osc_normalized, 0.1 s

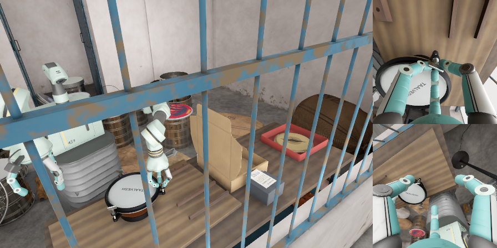R 560 -277 406, 0 1 -100, -94 -34 -1, 91, tips 0 -54 146, 47 27 147, -47 26 147. L 585 97 148, 0 0 -100, 95 33 0, 15, tips 0 18 147, 9 -9 145, -13 -8 146. Base. Camera 1201 -371 822, -61 65 -46, 75 66 -6

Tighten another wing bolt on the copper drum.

[0.000, 0.000, 0.000, 0.000, 0.000, 0.000, -0.29, 0.000, 0.000, 0.000, 0.000, 0.000, 0.000, 0.000, 0.000, 0.000, -0.004, 0.001, -0.001, 0.000, 0.002, -0.109, 0.78, 0.000, -0.006, 0.000, 0.000, 0.000, 0.000, 0.000, 0.000, 0.000, 0.000, 0.000, 0.000]
